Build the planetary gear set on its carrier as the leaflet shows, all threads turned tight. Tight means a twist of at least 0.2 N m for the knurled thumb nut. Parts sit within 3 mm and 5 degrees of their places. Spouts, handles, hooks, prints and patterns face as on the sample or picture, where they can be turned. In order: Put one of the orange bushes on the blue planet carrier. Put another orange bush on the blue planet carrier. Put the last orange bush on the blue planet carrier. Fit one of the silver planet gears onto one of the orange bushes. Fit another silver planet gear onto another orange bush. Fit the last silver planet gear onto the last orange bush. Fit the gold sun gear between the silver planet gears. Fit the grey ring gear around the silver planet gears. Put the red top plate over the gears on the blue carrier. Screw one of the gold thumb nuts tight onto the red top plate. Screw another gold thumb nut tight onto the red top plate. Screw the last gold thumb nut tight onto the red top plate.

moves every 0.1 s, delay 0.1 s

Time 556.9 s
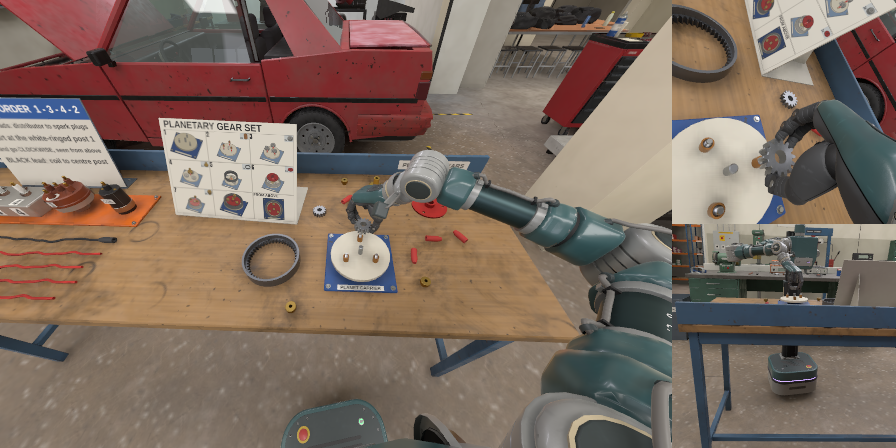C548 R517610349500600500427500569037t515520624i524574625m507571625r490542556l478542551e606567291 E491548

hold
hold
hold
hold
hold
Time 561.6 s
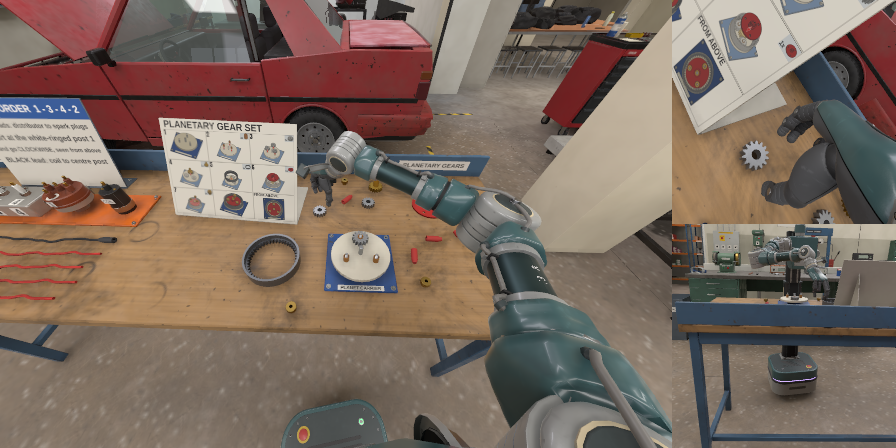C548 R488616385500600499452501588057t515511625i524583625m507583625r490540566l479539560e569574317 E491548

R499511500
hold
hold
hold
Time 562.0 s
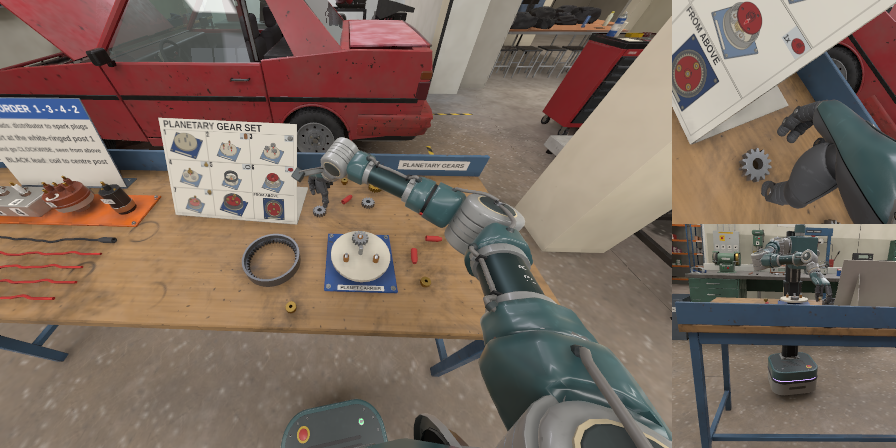C548 R486620387500600500454500589057t515511625i524583625m507583625r490540566l479539560e566576317 E491548

R499508498
R498517497
R497523496e497508499
R497522497t500502500i500497500m500497500
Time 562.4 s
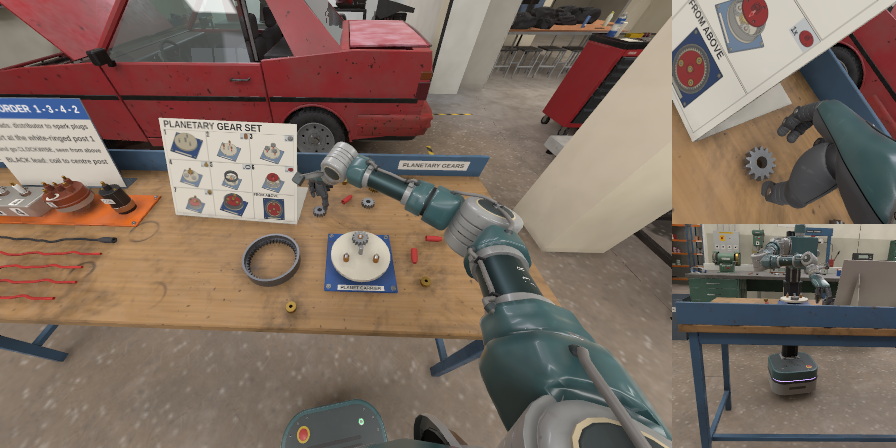C548 R486624387500600500454500589057t515511625i524583625m507583625r490540566l479539560e566578317 E491548

R499520497t500505500i500495500m500495500
R499516498i500495500m500495500
R500508499t500504500i500495500m500495500
R499503499t500504500i500495500m500495500
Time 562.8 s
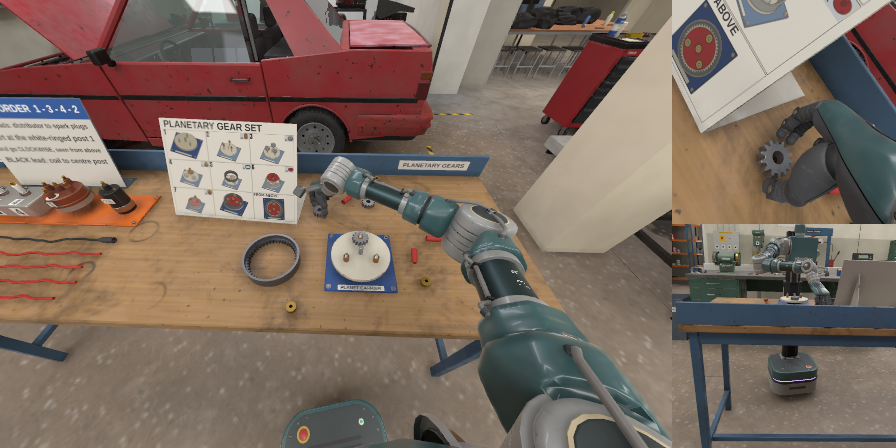C548 R486632386500600500454500589050t515514625i524579625m507579626r490540566l479539560e565581316 E491548

Rt500504500i500495500m500495500
Rt500500499i500495500m500495500
Rt500501500i499500500m500499500
Rt500508499i499498500m500497499l500500499
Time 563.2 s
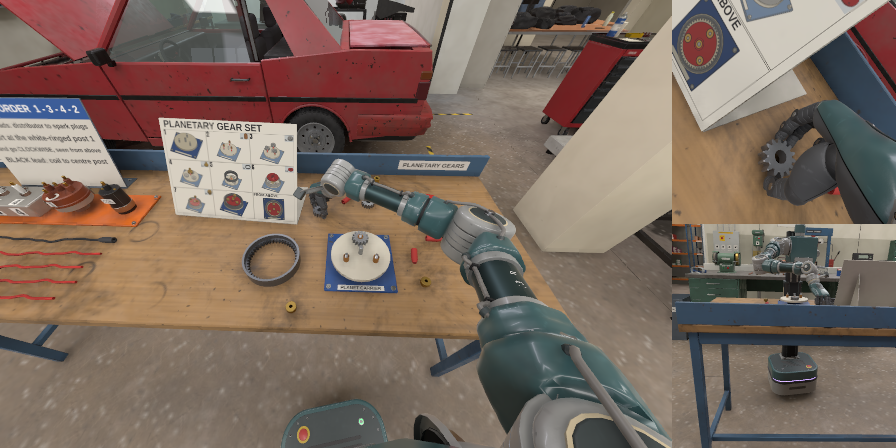C548 R485633386500600500454500589042t515516625i524573625m507574626r490540566l479539560e565581316 E491548

Rt501516498i499495499m499495498r500500497l501500497
Rt501519496i499492498m499492497
Rr500500497l501501497
Rt501518496i499490498m500490497r500500497l501500497
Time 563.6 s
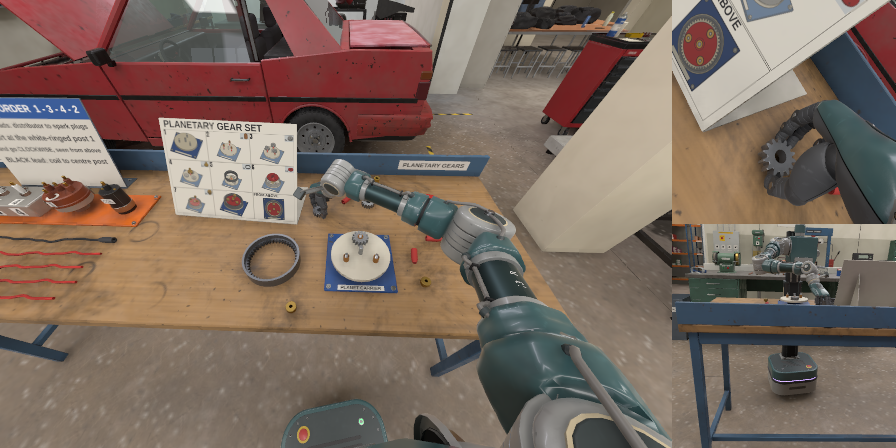C548 R485633386500600500454500589039t515519624i523573625m506573625r490540563l479539557e565581316 E491548

R500497499t501517497l500500498
R499489499t501513498i500492499m500493499r500500497l500500498
R499479498l500500498
R502470491t501515497r500501497l500501498
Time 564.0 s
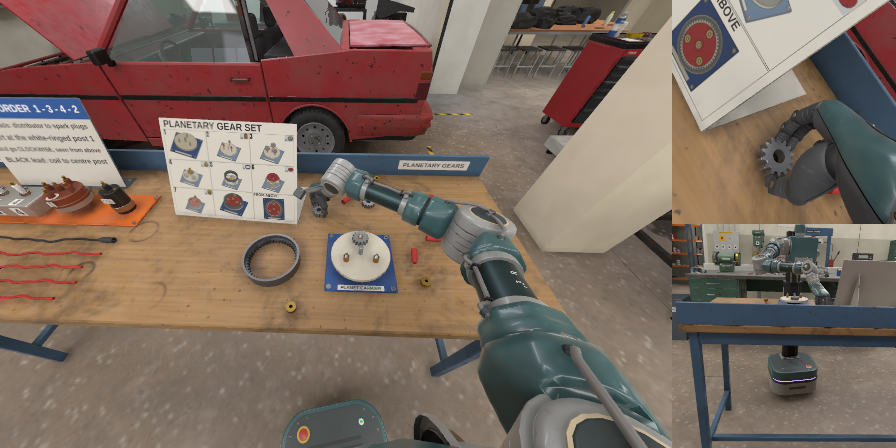C548 R485632386500600500454500589037t515520624i524572625m506571625r491540560l479539554e565581316 E491548

R505466483500499500500t501516497i499492498m500493498l500501498
R510469470500498500500t501517497i499491498e525487494
R514477458500497499500r499501499l500501499e532490489
R516483451500496499500e534494485
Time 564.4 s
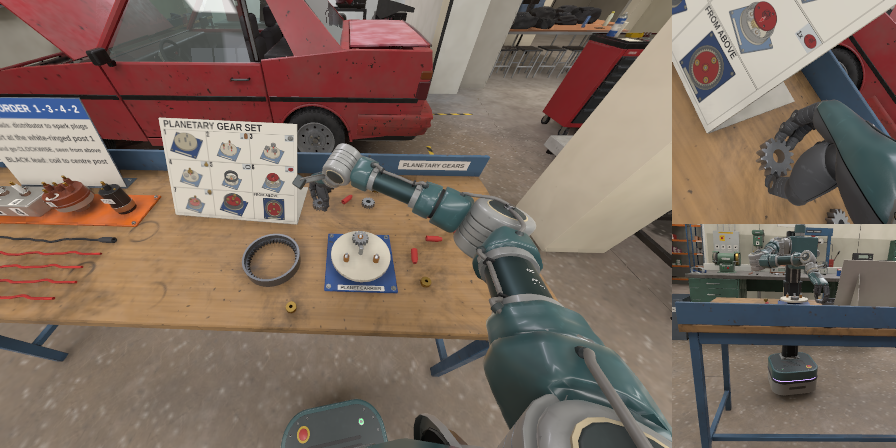C548 R488619379500600501452499588036t515520624i524572625m506571625r491541557l479540552e572576315 E491548

R516485450499495500500e533495483
R517487451499496500500i498491498r500502499l500501499e532494482
R517488451499496500500e531494481
R518489450499495500500e530494479
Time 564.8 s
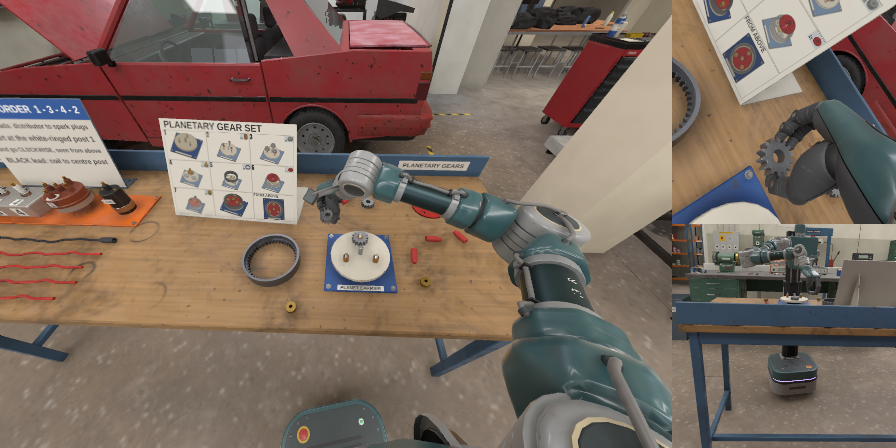C548 R494614362500600501448499585036t515520624i524572625m506571625r490542557l478541551e586573308 E491548

R518490451499495499500e529494478
R518494454500495499500e527493477
R516499459500495500500e525495476
R510508474499497500500e517498483
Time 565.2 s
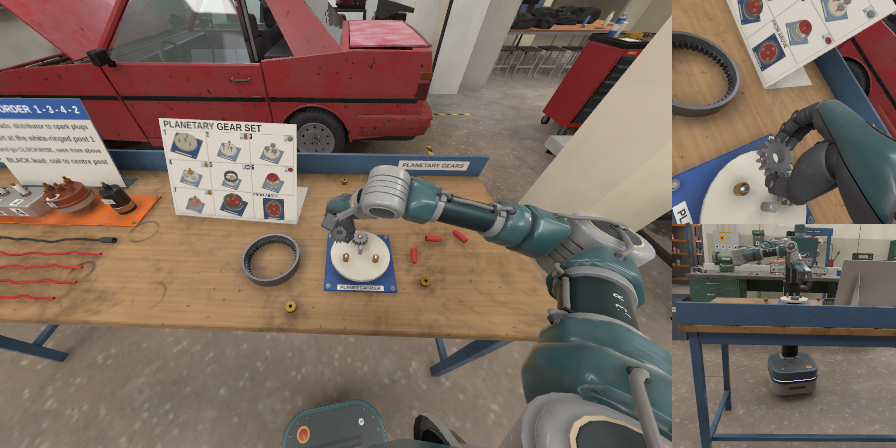C548 R502609342500600501442499582036t515520624i523572625m506571625r490543556l478542551e598570300 E491548

R504513489e507503491
R500511497e502504496
R499504499
hold
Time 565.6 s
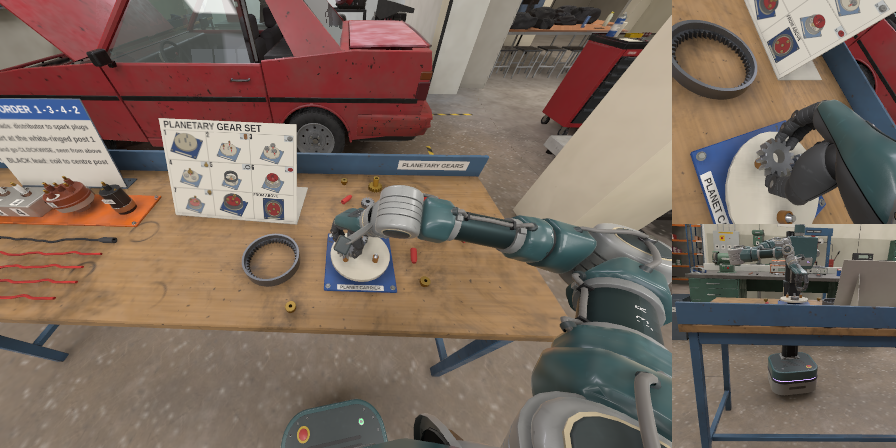C548 R507613333500600500440500580036t515520624i523572625m506571625r490543556l478542551e603571295 E491548

hold
R499501500500497500500
R500504501500495500500
R500508500500496500500
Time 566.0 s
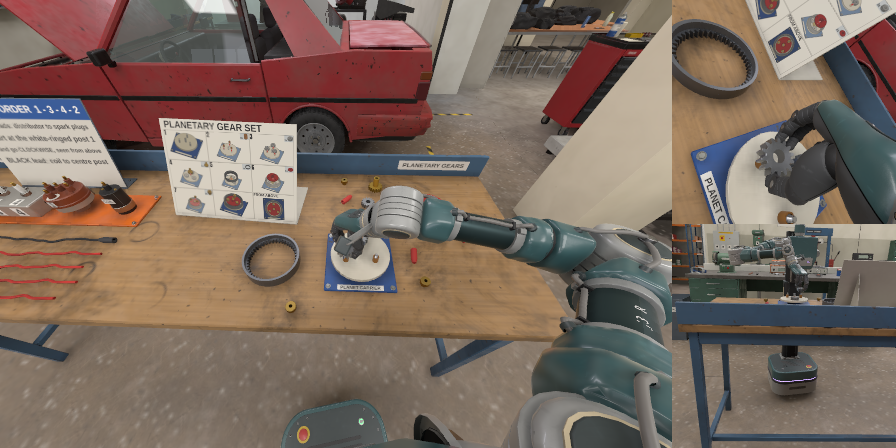C548 R506613333500600500439500579036t515520624i523572625m506571625r490543556l478542551e603571295 E491548

R500509500500498500500
R499509499500499500500
R499509499
R499508499
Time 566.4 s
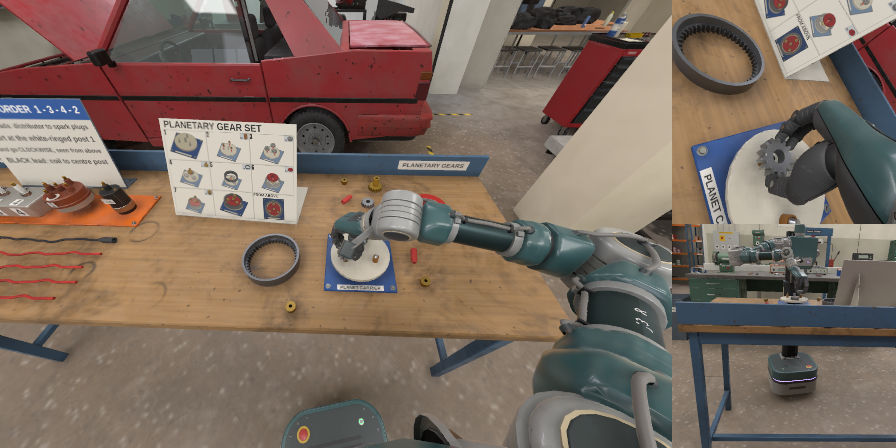C548 R507617333500600500435500576036t515520624i523572625m506571625r490543556l478542551e603572294 E491548

R499505499
R499502499
hold
hold
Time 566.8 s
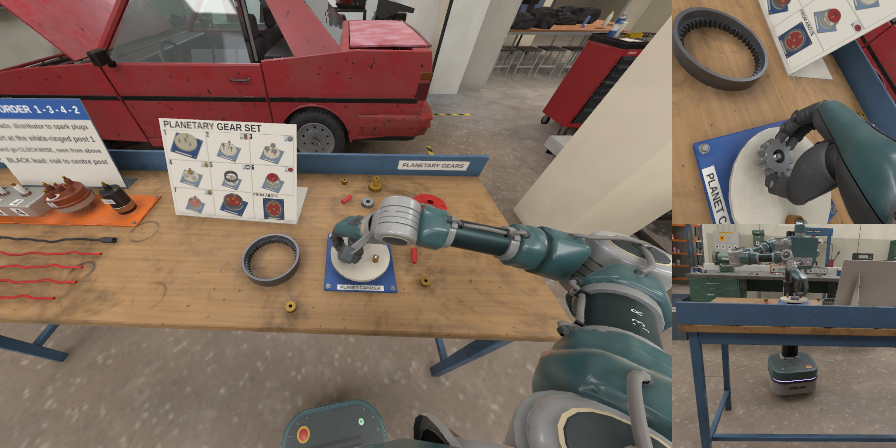C548 R507620333500600500435500576036t515520624i523572625m506571625r490543556l478542551e603573293 E491548

R499503499
R500506499
R500507499
R499506499t502512498i499493499m500494498
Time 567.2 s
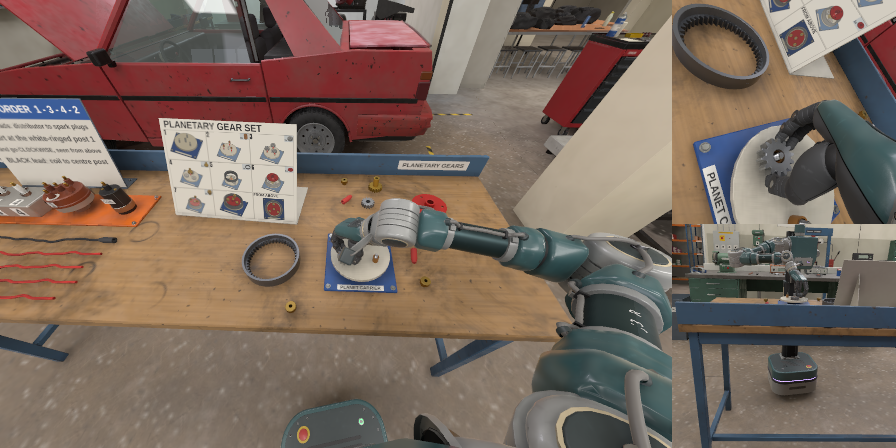C548 R507622334500600500435500576036t515520624i523572625m506571625r490543556l478542551e603574293 E491548

R499504499t500504499i500498499m500498499
Rt500499500i500501500m500501500
Ri500501500m500502500
Rt500499500i500502500m500502500
Rt500498500i500502500m500502500
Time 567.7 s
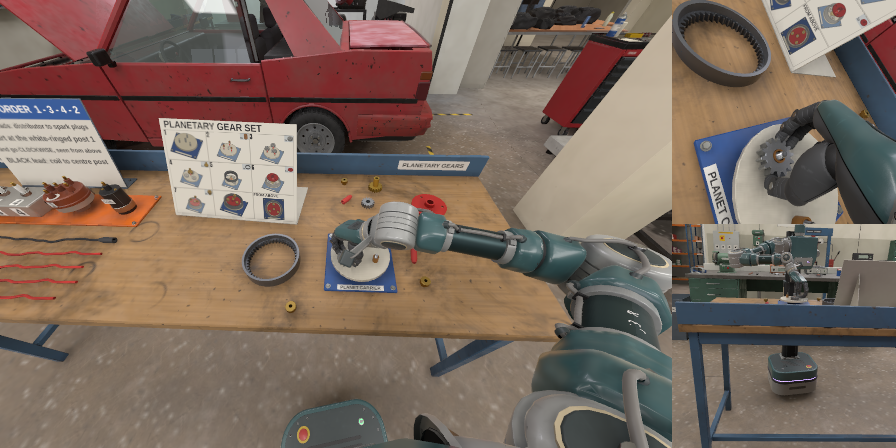C548 R507623334500600500435500576041t515518624i524574625m506573625r490543556l478542551e603575293 E491548

Rt500495500i500506500m500506500r500499501l500499501
Rt500494500i500506500m500507500r500499502
Rt500497500r500498506l501498505
Rr500499504l501499504
R499498498t500499500i500502500m500502500r500499507l501499506
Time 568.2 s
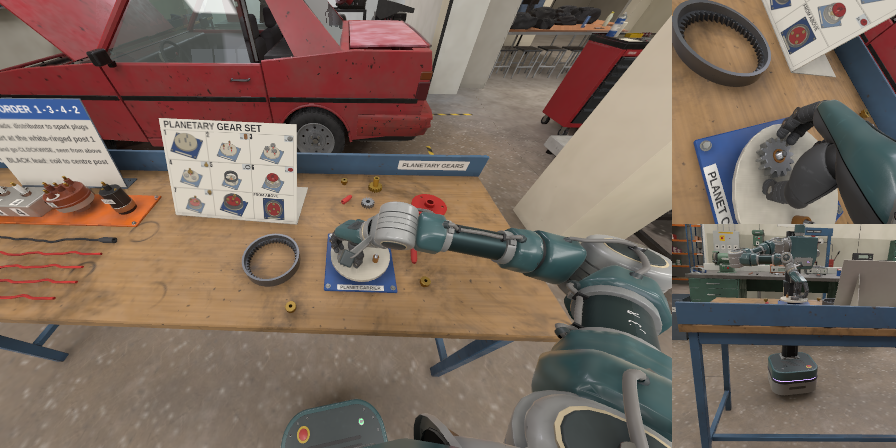C548 R507623334500600500435500576052t515513624i524580625m506580625r490542557l478541552e603575293 E491548

R499489498t500498500i500502500
R500480501i500502500m500502500r500499503l500499503
R504476513501501500500r500500501
R509478527500502500500i500501500r500500501l500500501
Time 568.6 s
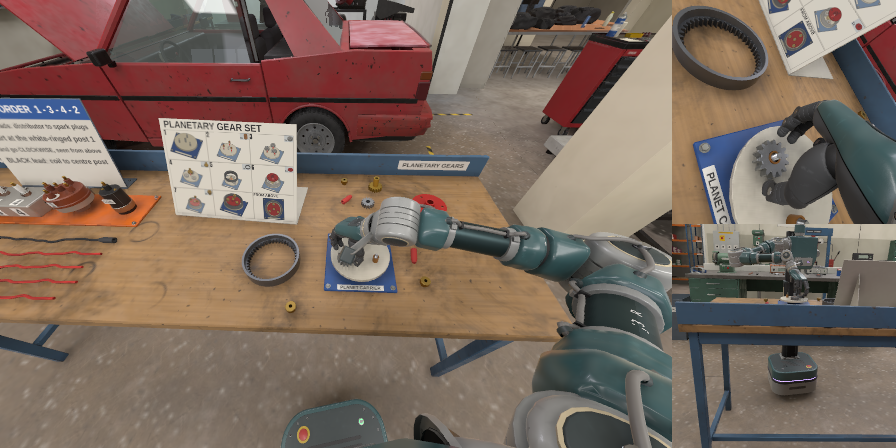C548 R507619334500600500435500576056t515511624i524582625m506582625r490540565l479539559e603573293 E491548

R514487541500504500500
R516495550500504500500e498494505
R518499552500505500500e495495507
R518499552501505500500
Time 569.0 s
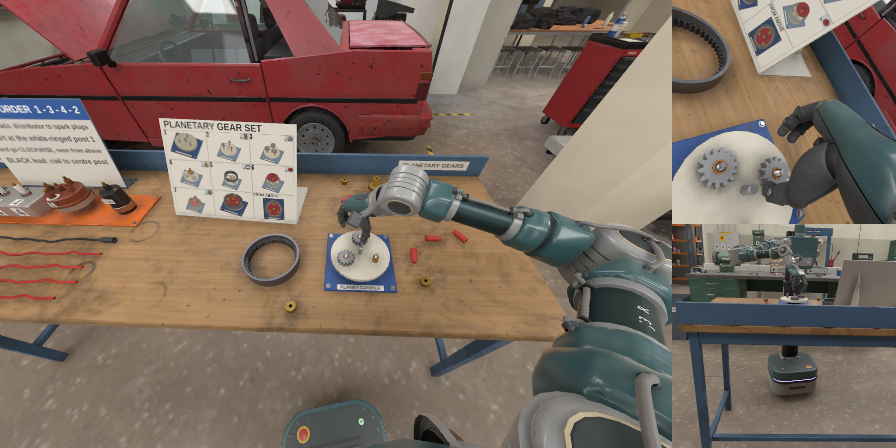C548 R512614350500600500439500579057t515511624i524583625m506583625r490540566l479539560e602570295 E491548

R518500552501505500500
R518499552501505500500
R518499552501505500500
R517500551501505500500
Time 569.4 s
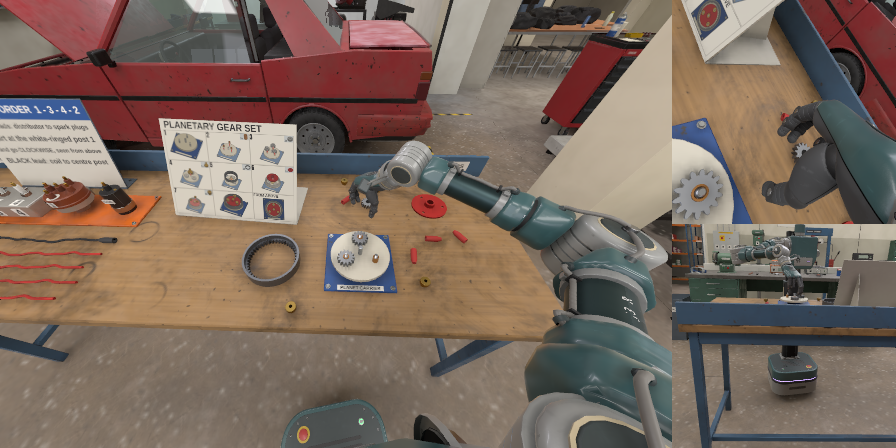C548 R520614373500600500445500583057t515511624i524583625m506583625r490540566l479539560e598570300 E491548

R517503549500505500500
R515507543501504500500
R509513527
R503516511501501499500e493503504
